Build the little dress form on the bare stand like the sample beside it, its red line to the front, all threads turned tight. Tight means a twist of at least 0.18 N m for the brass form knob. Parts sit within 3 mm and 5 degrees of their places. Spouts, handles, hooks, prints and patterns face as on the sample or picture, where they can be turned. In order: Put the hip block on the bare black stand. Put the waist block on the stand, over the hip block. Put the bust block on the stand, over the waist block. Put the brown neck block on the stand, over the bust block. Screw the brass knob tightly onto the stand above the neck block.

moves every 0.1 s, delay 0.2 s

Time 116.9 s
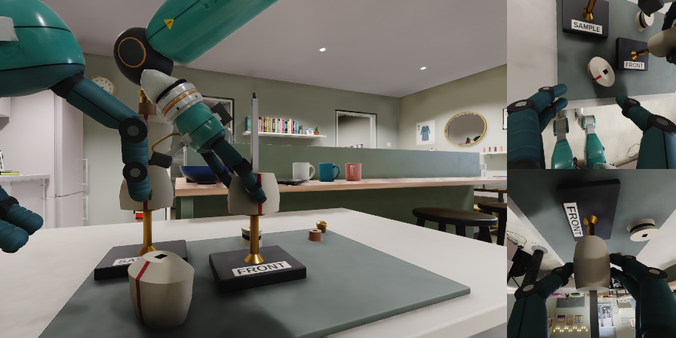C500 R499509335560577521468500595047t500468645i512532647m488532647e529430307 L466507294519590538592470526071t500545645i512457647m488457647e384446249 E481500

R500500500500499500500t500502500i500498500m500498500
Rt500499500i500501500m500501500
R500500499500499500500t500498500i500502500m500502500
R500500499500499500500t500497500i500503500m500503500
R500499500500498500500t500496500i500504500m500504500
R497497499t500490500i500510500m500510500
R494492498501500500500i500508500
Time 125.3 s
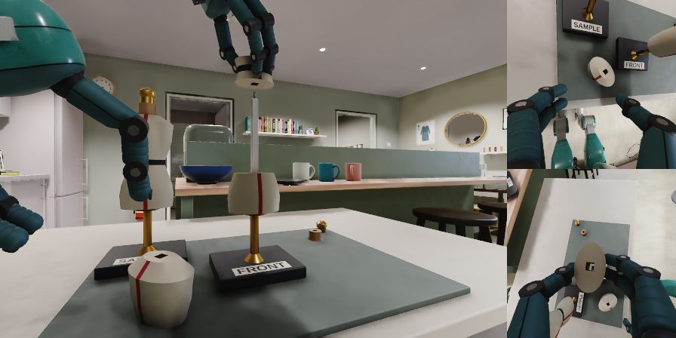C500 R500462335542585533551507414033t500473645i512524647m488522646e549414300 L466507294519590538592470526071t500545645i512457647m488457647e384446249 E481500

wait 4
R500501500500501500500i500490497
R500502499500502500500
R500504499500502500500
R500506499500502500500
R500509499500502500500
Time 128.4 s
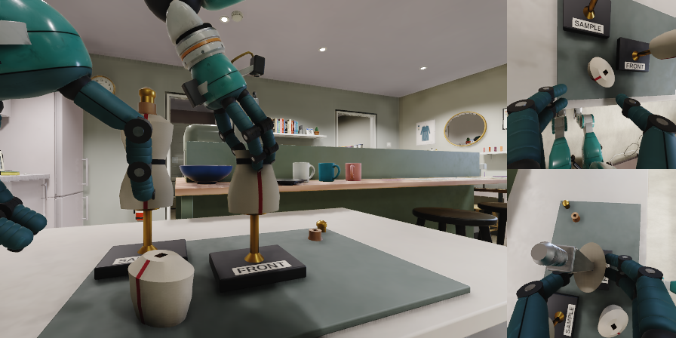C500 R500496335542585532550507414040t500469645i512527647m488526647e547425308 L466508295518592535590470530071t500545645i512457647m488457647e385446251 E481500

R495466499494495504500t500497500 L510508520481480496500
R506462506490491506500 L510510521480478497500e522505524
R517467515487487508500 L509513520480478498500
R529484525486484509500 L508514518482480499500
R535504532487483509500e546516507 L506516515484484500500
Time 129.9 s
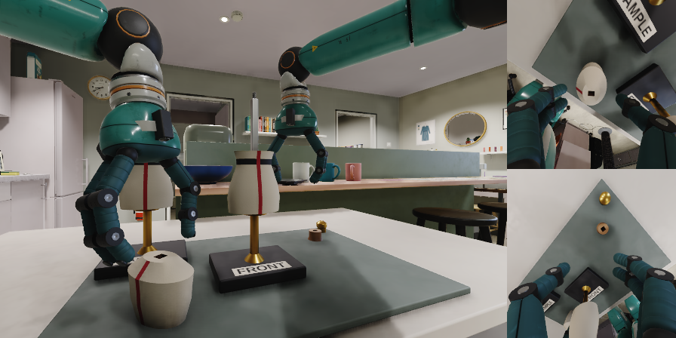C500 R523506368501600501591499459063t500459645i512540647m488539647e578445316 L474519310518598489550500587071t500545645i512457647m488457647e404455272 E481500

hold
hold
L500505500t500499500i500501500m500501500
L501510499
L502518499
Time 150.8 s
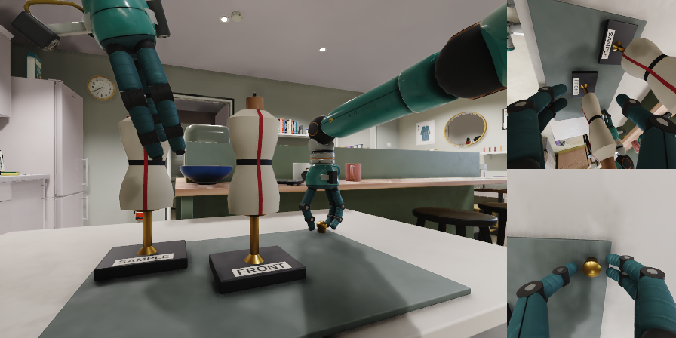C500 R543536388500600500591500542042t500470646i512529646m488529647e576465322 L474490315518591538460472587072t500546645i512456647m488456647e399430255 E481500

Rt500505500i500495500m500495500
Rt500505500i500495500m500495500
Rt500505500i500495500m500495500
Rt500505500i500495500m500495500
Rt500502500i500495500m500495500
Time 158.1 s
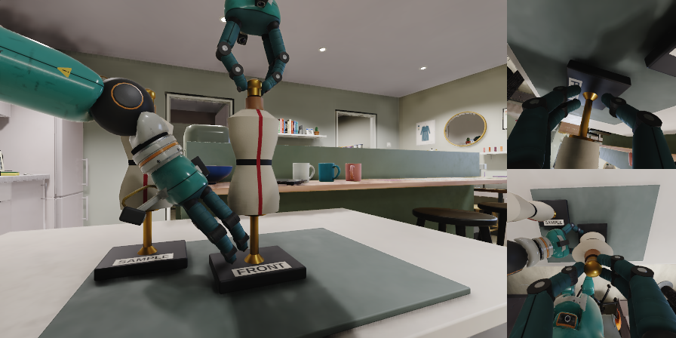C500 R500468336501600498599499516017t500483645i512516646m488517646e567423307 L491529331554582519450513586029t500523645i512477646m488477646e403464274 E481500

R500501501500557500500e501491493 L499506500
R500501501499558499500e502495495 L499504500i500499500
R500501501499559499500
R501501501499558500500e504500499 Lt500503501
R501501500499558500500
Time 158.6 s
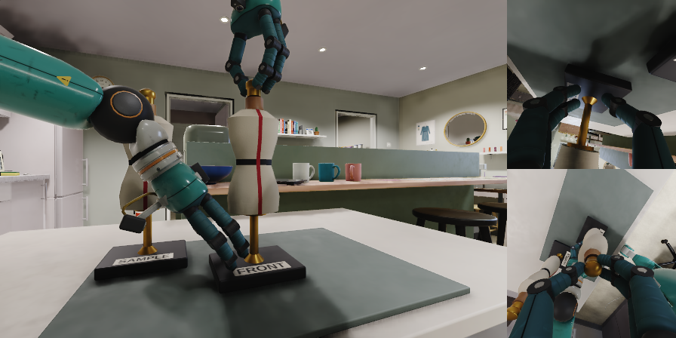C500 R501467336499600498561499420017t500483645i512516646m488517646e568420304 L491531331554582520450513586030t500523645i512476646m488476647e403465274 E481500

R501501500499557499500e503501500
R500501500499557499500 Lt500504501
R500501500499558499500e502500500
R500501499499558499500e502501501 Lt500505501
R500501499499558499500e502502501
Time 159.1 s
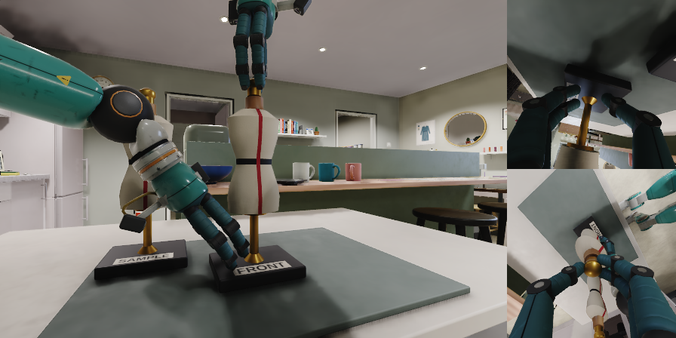C500 R501467336498600500459500409017t500482645i512516646m488517646e569419303 L491531331554582520450513586030t500523645i512476646m488476647e403465274 E481500

R500501499499558499500
R500501499499558499500 Lt500505502
R499501499499556499500
R499501499499548500500e499497498 Lt500506502i500499501
R499501499499537500500
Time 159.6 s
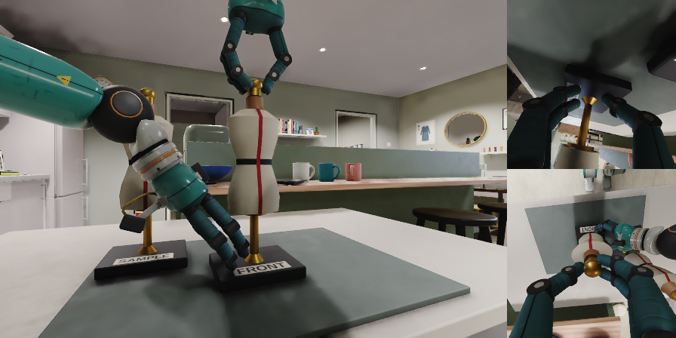C500 R501468335500600502400500491017t500482645i512516646m488517646e569417301 L491531331554582520450513586030t500523645i512476646m488476647e403465274 E481500

R500501500500520500500
R500501500500507500500 Lt500507502i500499500
R500501500
Li500498500
Rt500509497i500493498m500491497 Lt500508502i500499500
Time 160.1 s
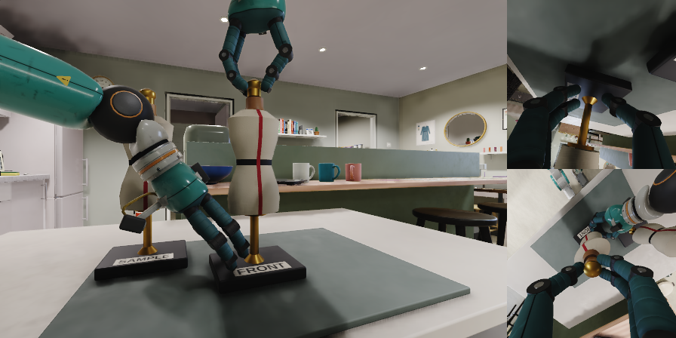C500 R501468335500600502403499526017t500482645i512516646m488517646e569417301 L491531331554582520450513586030t500524645i512476647m488476647e403465274 E481500

R500501500500498500500t500503499i500498499m500497499
R500501500500496500500t500499500i500501500m500501500 Li500501500
R500501500500489500500t500498500i500502500m500502500 Lt500508501
R500501500500480500500t500497500i500503500m500503500
R500500501500464500500t500496500i500504500m500504500
R499499501500449500500m500504500e499507506 Lt500508502
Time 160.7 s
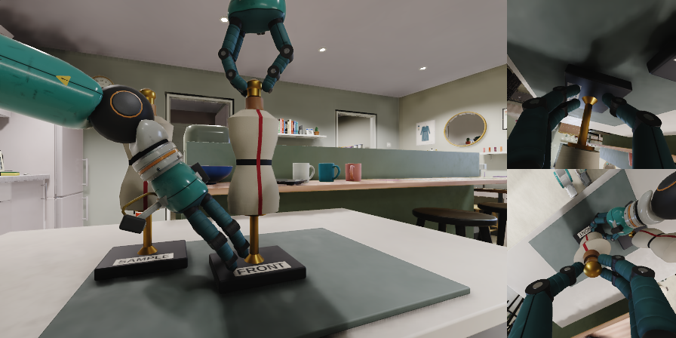C500 R501468335499600502401499515021t500480645i512518646m488519646e569417301 L491531331554582520450513586031t500524645i512476647m488476647e403465274 E481500

R499499502500442500500i500503500 Lt500508502
R500499502500440500500t500499500i500502500
R500499502500440500500t500499500i500502500
R499499502501440501500e499508507
R499500501501440501500 Lt500508502
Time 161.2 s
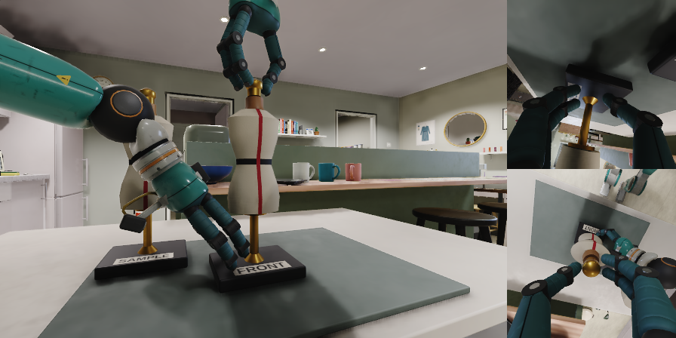C500 R501467335500600500440500420029t500476645i512522646m488523646e569423306 L491531331554582520450513586031t500525645i512476647m488476647e403465274 E481500

R500500501501441501500
R500501501501440500500
R499500501501440500500e498507505
R499501500500441500500
R499500500500440501500
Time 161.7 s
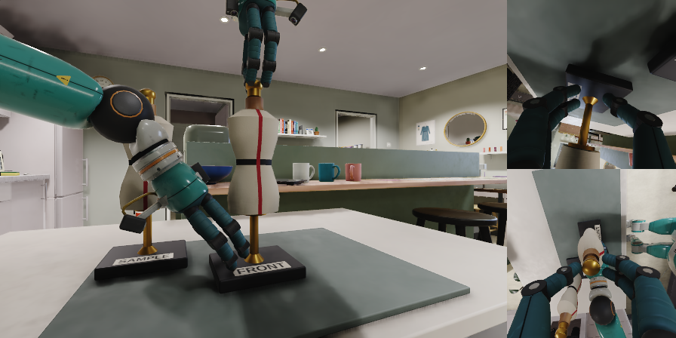C500 R501467335500600500545500411030t500476645i512523646m488523646e569428309 L491531331554582520450513586032t500525645i512476647m488476647e403465274 E481500

R499501501501440501500e500508505
R500501501501441501500
R500500500501441500500
R500500500500441501500e499507504
R500501500500440501500
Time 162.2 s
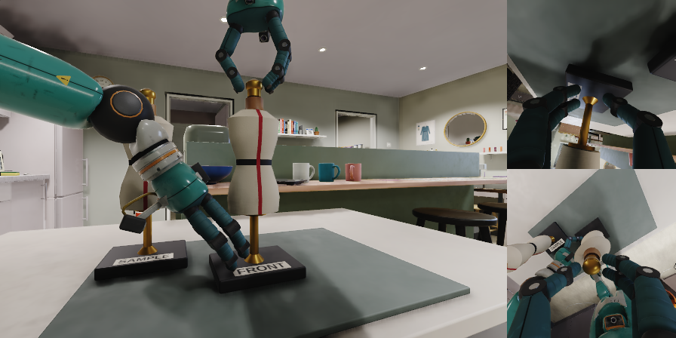C500 R501467335500600500600500500030t500476645i512523646m488523646e568432313 L491531331554582520450513586032t500525645i512476647m488476647e403465274 E481500

R500501500501441501500e500501501 Lt500509502
R500500500501440501500
R501499500501440501500e501502501 Lt500508502
R501501501500441500500e500499499
R501501501500440500500e500499499
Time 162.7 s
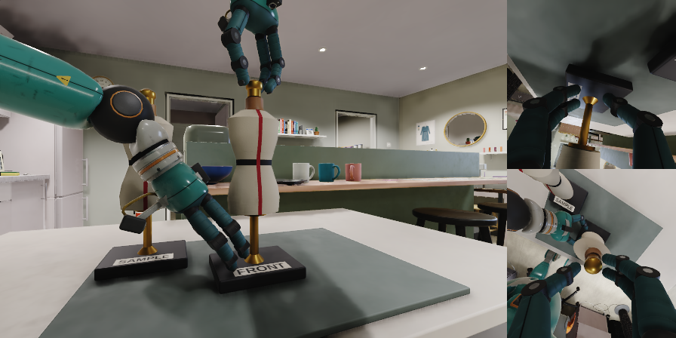C500 R501467335500600500545500589030t500476645i512523646m488523646e569434314 L491531331554582520450513586032t500525645i512476647m488476647e403465274 E481500

R500501501501440501500
R500500501501441501500e501500500
R501500501500441501500
R501500501500443501500e500503502
R500502502500452500500 Lt500507502
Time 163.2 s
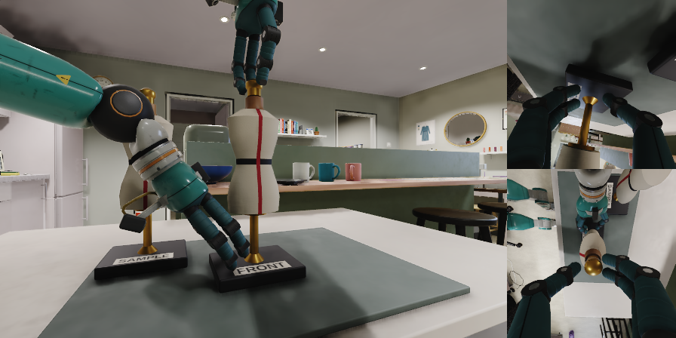C500 R501467335500600500440500580030t500476645i512523646m488523646e569435314 L491531331554582520450513586032t500525645i512476647m488476647e403465274 E481500

R499500501501463500500
R500501501500479500500
R500500501500493500500
R500500501
hold
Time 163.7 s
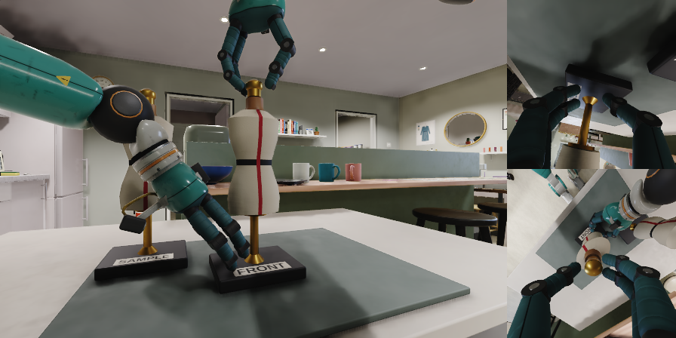C500 R501467335500600500407500536030t500476645i512523646m488523646e568437315 L491531331554582520450513586031t500525645i512476647m488476647e403465274 E481500

Rt500503500i500496500m500496500
Rt500504500
Rt500504500i500495500m500495500
Rt500504500i500495500m500495500 Lt500507502
Rt500504500i500495500m500500501
Rt500504500i500501500m500501500
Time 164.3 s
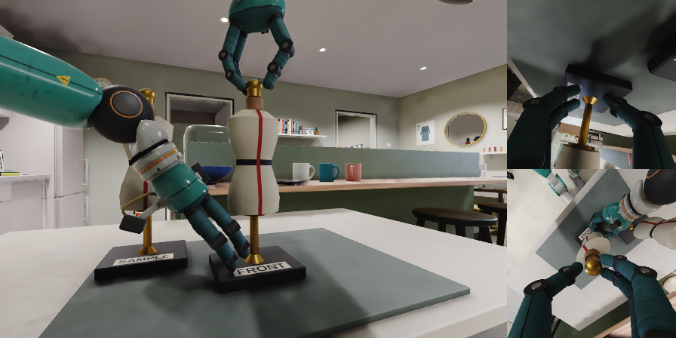C500 R501467335500600500407500536023t500479645i512519646m488520647e568437315 L491531331554582520450513586031t500525645i512476647m488476647e403465274 E481500

Rt500501500i500498499m500497499
Rt500506498i500494498m500492498
R500501501500502500500t500508497i500491497m500490497
R500501500500511500500t500509496
R500501500499524500500t500510496i500491497m500491497 Lt500507501
R500501500499540500500m500490497e501492496
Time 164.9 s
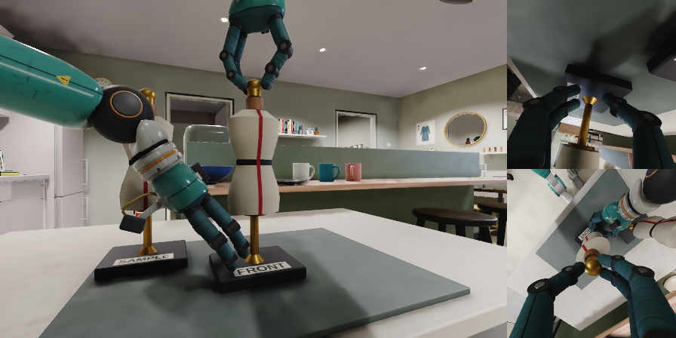C500 R501467335500600500408500539018t500483645i512517646m488518647e568437315 L491531331554582520450513586031t500524645i512476647m488476647e403465274 E481500

R499501500499552499500t500510496i500491497
R500501500499558499500t500511496i500490497m500489497
R500501500499560499500t500512495i500489496m500488496e502491495
R500501501499559499500
R500501501499559499500
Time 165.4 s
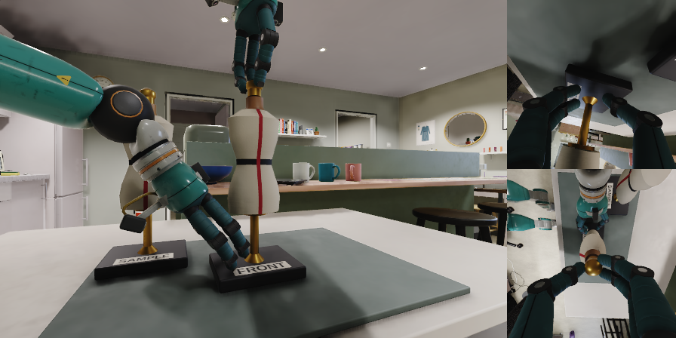C500 R501467335500600500480500598017t500483645i512517646m488518647e569433312 L491531331555582520450513586031t500525645i512476647m488476647e403465274 E481500

R500501500499559499500e502492494
R500501500499560499500 Li500499500
R500501500499560499500 Lt500507502
R500501501499560499500e501491494
R500501500499559499500
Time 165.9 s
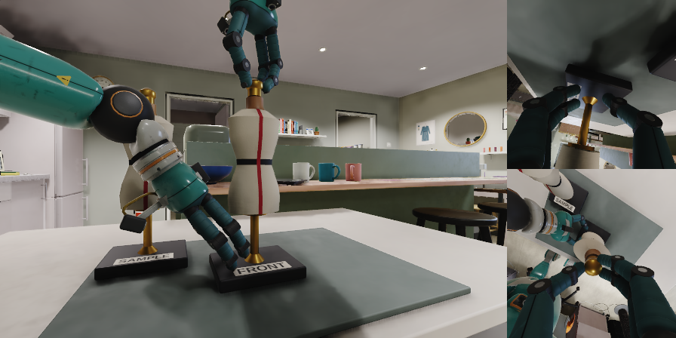C500 R500467335500600500578500562017t500483645i512516646m488517646e569428310 L491531331555581520450513586031t500524645i512476647m488476647e403465274 E481500

R500501500499559499500
R500501500499559499500e500491493
R500501500499559499500
R500501500499559499500 L499504500
R500501500499559500500t500513495i500491498m500490497e500489492
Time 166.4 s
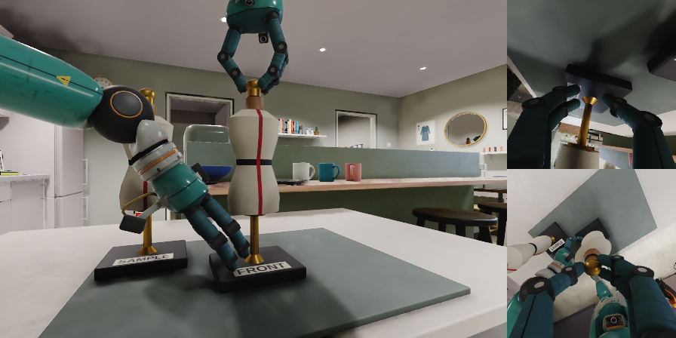C500 R501467336500600500595500468017t500483645i512516646m488517646e569424307 L491531331554582520450513586031t500524645i512476647m488476647e403465274 E481500

R500501499499560499500
R500501499499559499500
R500501499499558499500
R500501499499557499500
R499502499499556499500e499496496
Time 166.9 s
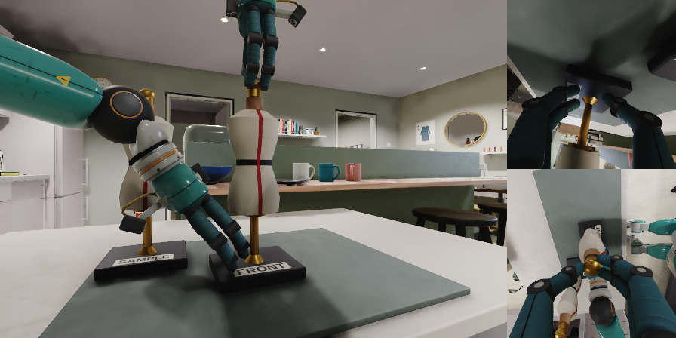C500 R501467336500600500504500400017t500482645i512515646m488517647e568419303 L491531331554582520450513586031t500524645i512476647m488476647e403465274 E481500

R499502500499557499500e501501500
R500501500499556500500
R500501499499556500500e502501501
R499502499499557499500
R499502500499558499500
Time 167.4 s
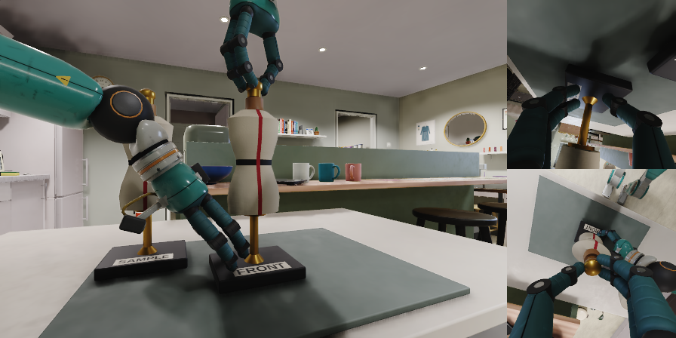C500 R501467335500600500416500446017t500482645i512515647m488517647e568417302 L491531331554582520450513586032t500525645i512476647m488476647e403465274 E481500

R499501499499551499500e499497497
R500501500499541500500
R500502500499525500500
hold
R499501500500502500500
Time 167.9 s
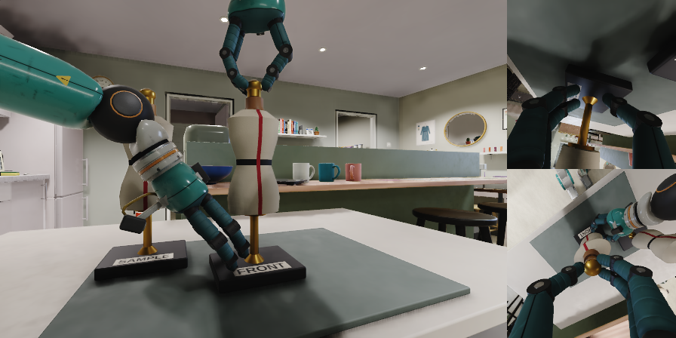C500 R501467335500600500403500522017t500482645i512516647m488517647e568416300 L491531331554582520450513586032t500525645i512476647m488476647e403465274 E481500

Lt500506502
Ri500492497m500491497
Rt500506498i500496499m500496499
R500501500500498500500t500499500i500501500m500501500
R500501500500491500500t500498500i500502500m500502500
R500502501500483500500t500497500i500503500m500503500
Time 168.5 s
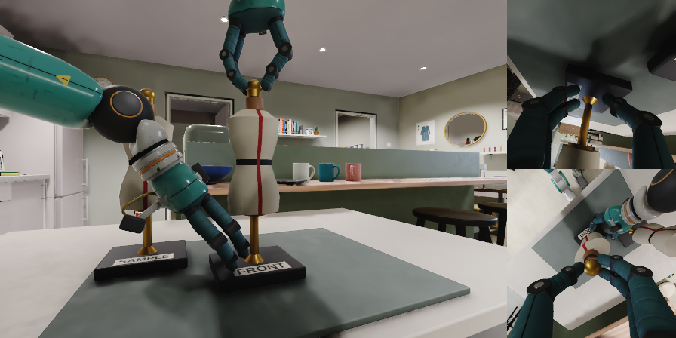C500 R501467335500600500404500526018t500482645i512516647m488518647e568416300 L491531331554582520450512586031t500524645i512476647m488476647e403465274 E481500

R500501501500468500500t500496500i500504500m500504500
R500501501500452500500t500495500i500506500m500506500
R499500501501443501500t500497500e503518514 Lt500506501
R500500502501440501500m500502500
R500500502501441501500
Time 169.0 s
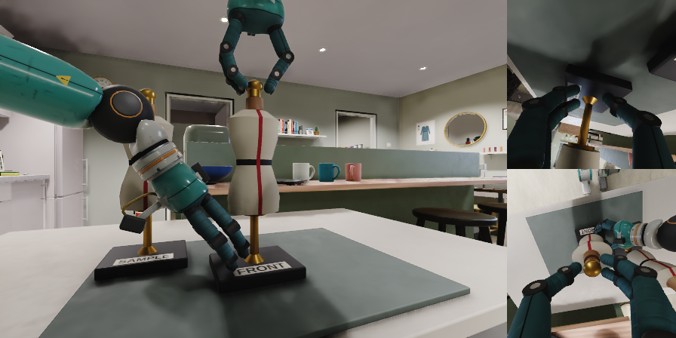C500 R501467335500600500408500460030t500476645i512522647m488523647e569421304 L491531331554582520450512586031t500524646i512476647m488476647e403465274 E481500

R499499501501441501500
R499500501501440500500 Li500501500
R500501501501440500500e499506505
R499501501500441501500e500503502
R499500500500440501500
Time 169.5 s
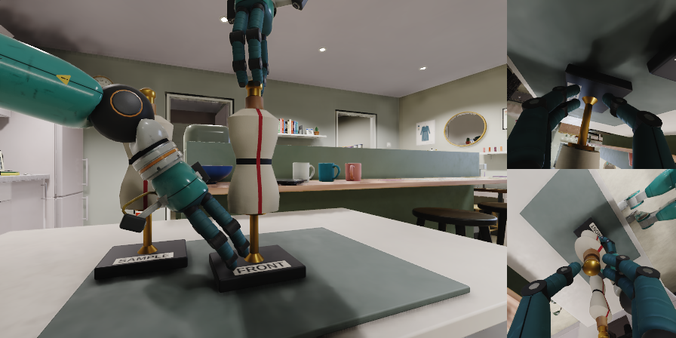C500 R501467336500600500495500400031t500476645i512524647m488524647e569427309 L491531331554582520450513586031t500525645i512476647m488476647e403465274 E481500

R499501500501440501500
R499501501501440501500 Lt500506501
R500500500501440500500e499506504
R499500500501440500500
R500500500501440501500
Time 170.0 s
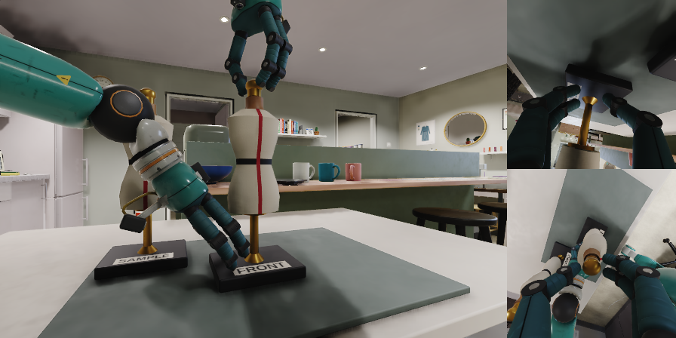C500 R501467335500600500587500452031t500476645i512524647m488524647e569430311 L491531331554582520450513586031t500525645i512476647m488476647e403465274 E481500

R500501500500440501500 Lt500506502
R500501500500441501500e499506504 Li500499500
R500501500501440500500
R500500500501440501500e500502501
R500501500500440501500e501497498
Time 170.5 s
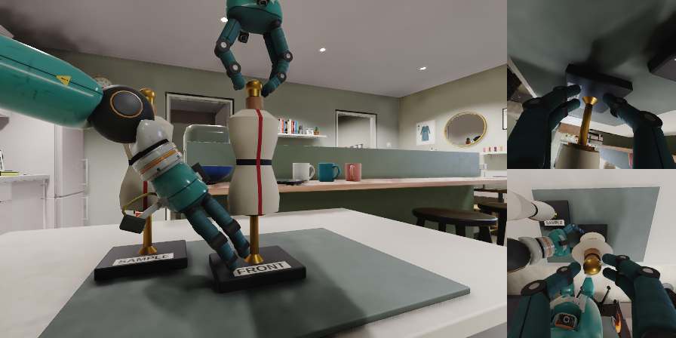C500 R501467335500600500582500557031t500476645i512524647m488524647e568435314 L491531331554582520450513586032t500525645i512476647m488476647e403465274 E481500

R501500500500440501500
R501500500501440501500e501504502
R501501501501440500500e500502501
R501500501501440500500e500498499
R500500501500440501500
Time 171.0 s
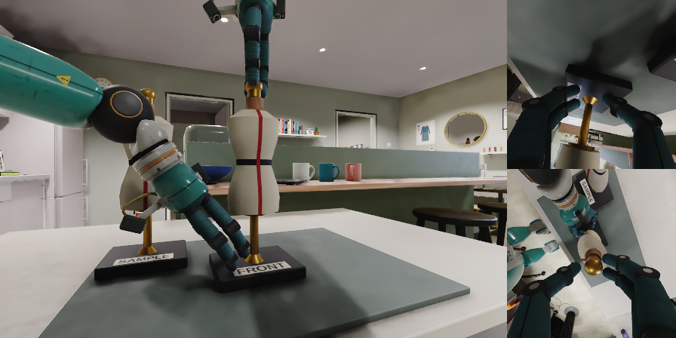C500 R501467335500600500486500599031t500476645i512524647m488524647e569435314 L491531331554582520450513586032t500525645i512476647m488476647e403465274 E481500

R500500501500440501500
R500501502500448501500e499506503
R500501501500459500500
R500500501501475500500 Lt500506501
R500501501500490500500
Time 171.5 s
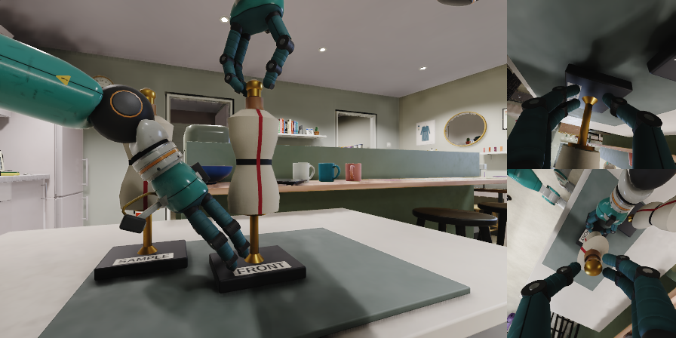C500 R501467335500600500413500549031t500476645i512524647m488524647e568437315 L491531331554582520450512586032t500525645i512476647m488476647e403465274 E481500

R500501501500498500500
hold
Rt500501500i500498500m500498500 Li500501500
Rt500504500i500495500m500495500 Lt500505502
Ri500495500m500495500
Rt500504501i500495500m500495500
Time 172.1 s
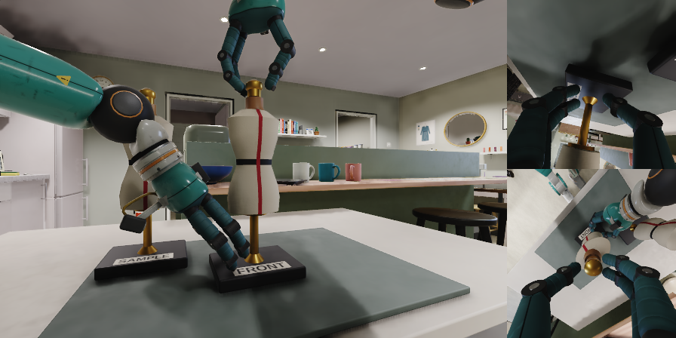C500 R501467335500600500406500535028t500477645i512522647m488522647e568438315 L491531331554582520450513586032t500525645i512476647m488476647e403465274 E481500

Rt500504501i500494500m500494500
Rt500505500i500494500m500499500
Rt500502499i500498499m500498499
Rt500506497i500495498m500494498
Rt500511496i500491497m500490497
hold
Ri500492497 Lt500506501
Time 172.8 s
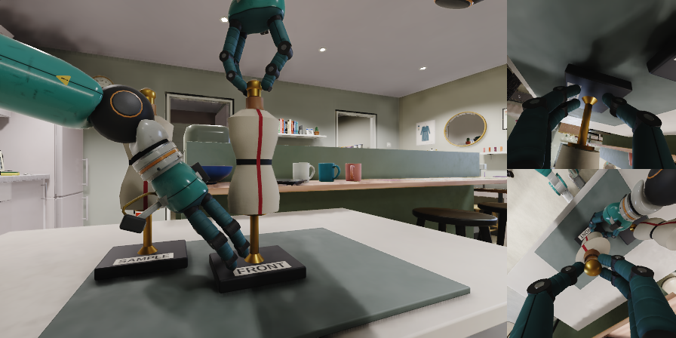C500 R501467335500600500406500535018t500483645i512517647m488518647e568438315 L491531331554582520450512586031t500524645i512476646m488476647e403465274 E481500

R500500500500508500500
R500500500500520500500i500492497
R500500500499536500500e503493496
R500500500499550499500e503484491
R500500500499557499500m500491497 Li500499500
R500500500499559499500t500511496i500490497m500490497e502489493 Lt500506502
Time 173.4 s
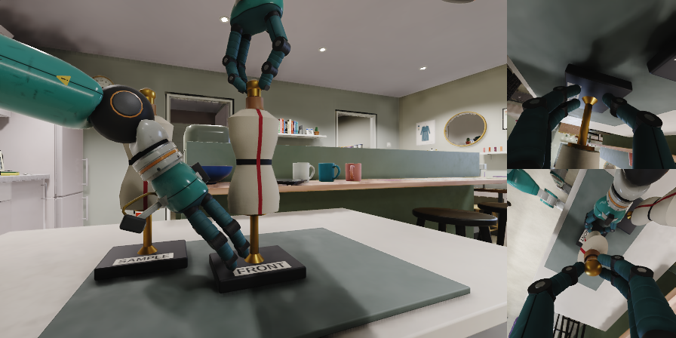C500 R501467335500600500427500568018t500483645i512517647m488518647e569437315 L491531331554582520450513586031t500524645i512476646m488476647e403465274 E481500

R500501500499560499500t500513495i500489496m500489496
R500501500499560499500m500488496
R500501501500560499500e501490494
R500501501499560499500
R500501500499559499500t500513494i500489496
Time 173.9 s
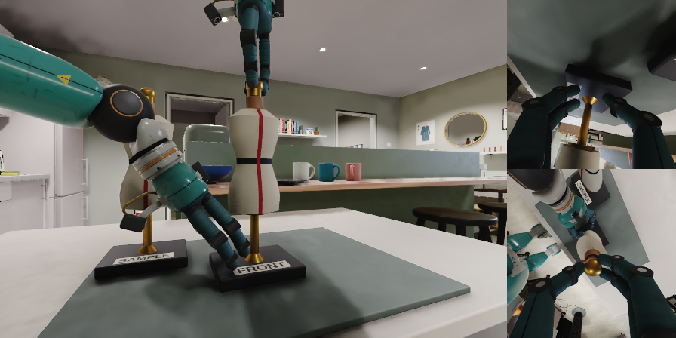C500 R501467335500600500538500593017t500483645i512516647m488517647e569429310 L491531331554581520450513586031t500524645i512476646m488476647e403465274 E481500

R500501500499559499500
R500501500499560499500
R500501500499560500500
R500500500499560499500
R500500500499559499500e499490493
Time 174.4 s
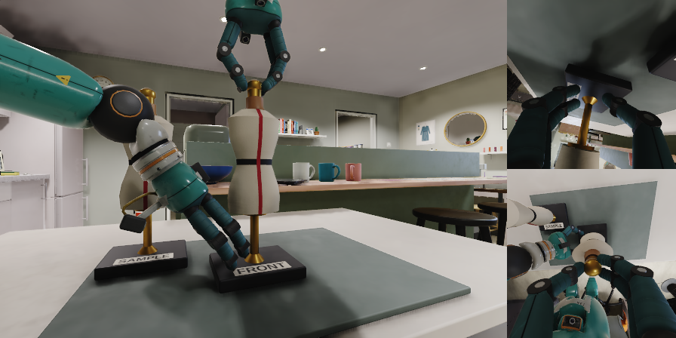C500 R501468335500600500600500508017t500483645i512516646m488517647e569426308 L491531331554582520450512586031t500524645i512476646m488476647e403465274 E481500

R500501500499560499500
R500501500499560500500
R500500500499560499500e499489491 Lt500507501
R500500500499559499500
R500501500499558499500
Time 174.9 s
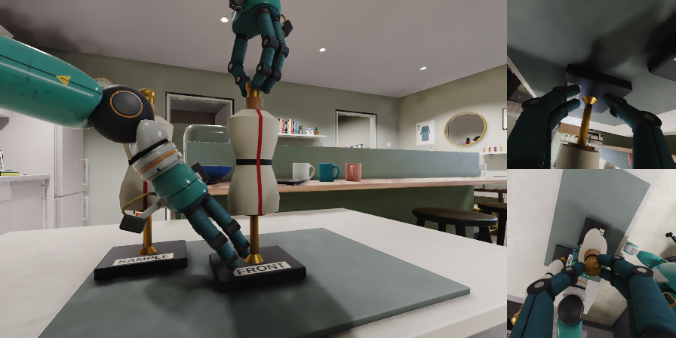C500 R501468336500600500551500414017t500482645i512516646m488517647e568421304 L491531331554582520450512586031t500524645i512476646m488476647e403465274 E481500

R500501500499558499500t500512495i500492497m500491496
R500500499499557499500t500514495i500490497m500489496
R500500500499557499500t500513495i500491497m500491496e501498498
R500501500499557500500t500514495i500490497m500490497e502502501 Lt500506502
R500501500499557500500m500490496e501501501
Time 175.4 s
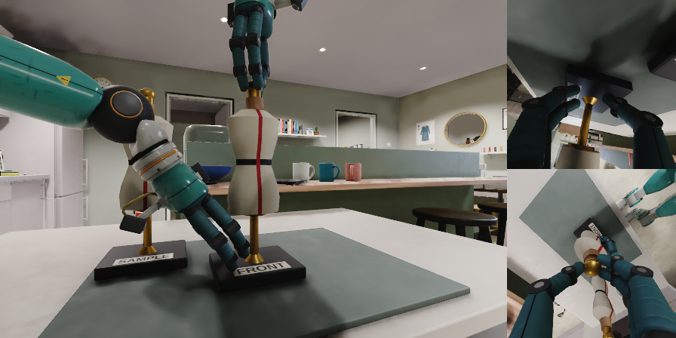C500 R501468336500600500459500409017t500482645i512516646m488516646e568417301 L491531331554582520450513586032t500525645i512476646m488476647e403465274 E481500

R500500499499557499500
R499501499499559499500i500490496m500489496
R499501499499554499500
R499501500499545500500e500499499
R499500500499530500500
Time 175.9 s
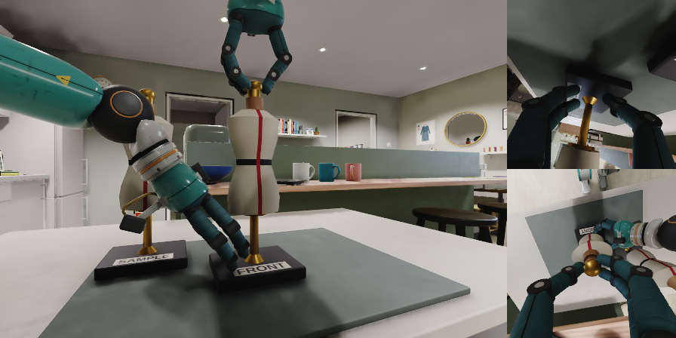C500 R501468335500600500400500492017t500482645i512516646m488517646e568416300 L491531331554582520450513586032t500525645i512476646m488476647e403465274 E481500

R500500500500514500500
R500501500500504500500t500512496i500492497m500491497
Rt500511496i500493497m500492497
hold
R499500500500499500500t500506498i500495499m500495499
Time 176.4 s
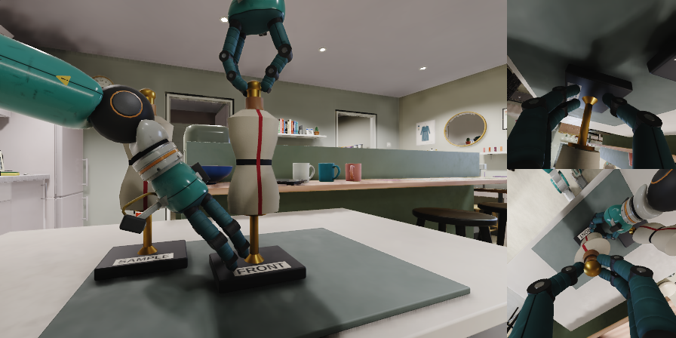C500 R501468335500600500404500528017t500482645i512516646m488517646e568415299 L491531331554582520450512586032t500525645i512476646m488476647e403465274 E481500

R499500500500498500500t500501500i500499500m500499500
R500501500500494500500t500499500i500501500m500501500
R500501501500487500500t500498500i500502500m500502500
R500501501500475500500t500496500i500503500m500504500
R500500501501458500500t500495500i500506500m500505500e504515512 Lt500505502
R500500501501448501500t500495500
